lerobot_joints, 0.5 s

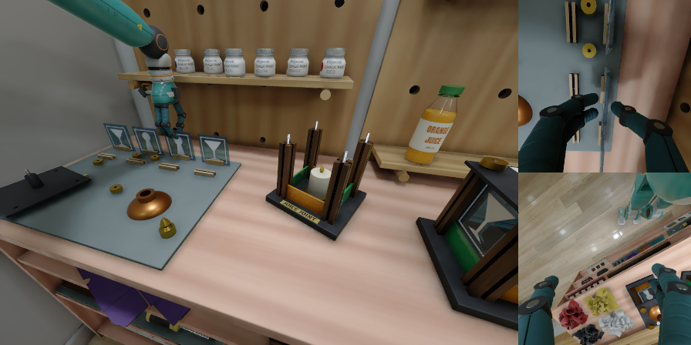R joints 112 108 -75 133 122 -98 -39, 269 -326 386, 0 0 -100, 0 100 0, 126, tips 0 -75 146, 12 74 147, -12 74 147. L joints 63 90 -86 62 -66 62 10, 395 659 106, 2 1 -100, 87 49 2, 17, tips 0 17 145, 12 -17 147, -12 -16 147. Torso joints 480. Base. Head 45 32. Camera 171 63 316, 60 60 -53, 71 -71 0
{"right_j1.pos": 112.0, "right_j2.pos": 108.3, "right_j3.pos": -74.9, "right_j4.pos": 133.0, "right_j5.pos": 121.6, "right_j6.pos": -97.6, "right_j7.pos": -39.1, "right_grip.pos": 100, "right_thumb_x.pos": 0.0, "right_thumb_y.pos": -74.9, "right_thumb_z.pos": 145.6, "right_index_x.pos": 11.5, "right_index_y.pos": 73.6, "right_index_z.pos": 146.7, "right_middle_x.pos": -11.5, "right_middle_y.pos": 73.6, "right_middle_z.pos": 146.7, "left_j1.pos": 62.9, "left_j2.pos": 89.9, "left_j3.pos": -85.5, "left_j4.pos": 61.8, "left_j5.pos": -66.1, "left_j6.pos": 62.2, "left_j7.pos": 9.8, "left_grip.pos": 13, "left_thumb_x.pos": 0.0, "left_thumb_y.pos": 17.3, "left_thumb_z.pos": 145.5, "left_index_x.pos": 11.5, "left_index_y.pos": -16.6, "left_index_z.pos": 146.9, "left_middle_x.pos": -11.5, "left_middle_y.pos": -16.2, "left_middle_z.pos": 146.6, "t1.pos": 480.0, "forward.pos": 0.0, "left.pos": 0.0, "turn_left.pos": 0.0, "pan.pos": 45.0, "tilt.pos": 32.0}

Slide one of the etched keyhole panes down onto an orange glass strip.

{"right_j1.pos": 112.0, "right_j2.pos": 108.3, "right_j3.pos": -75.0, "right_j4.pos": 133.0, "right_j5.pos": 121.6, "right_j6.pos": -97.6, "right_j7.pos": -39.1, "right_grip.pos": 100, "right_thumb_x.pos": 0.0, "right_thumb_y.pos": -74.9, "right_thumb_z.pos": 145.6, "right_index_x.pos": 11.5, "right_index_y.pos": 73.6, "right_index_z.pos": 146.8, "right_middle_x.pos": -11.5, "right_middle_y.pos": 73.6, "right_middle_z.pos": 146.8, "left_j1.pos": 62.9, "left_j2.pos": 89.9, "left_j3.pos": -85.5, "left_j4.pos": 61.8, "left_j5.pos": -66.1, "left_j6.pos": 62.2, "left_j7.pos": 9.8, "left_grip.pos": 0, "left_thumb_x.pos": 0.0, "left_thumb_y.pos": 8.7, "left_thumb_z.pos": 145.5, "left_index_x.pos": 11.5, "left_index_y.pos": -6.6, "left_index_z.pos": 147.0, "left_middle_x.pos": -11.5, "left_middle_y.pos": -7.9, "left_middle_z.pos": 146.7, "t1.pos": 480.0, "forward.pos": -0.1, "left.pos": 0.1, "turn_left.pos": 0.0, "pan.pos": 44.8, "tilt.pos": 32.0}
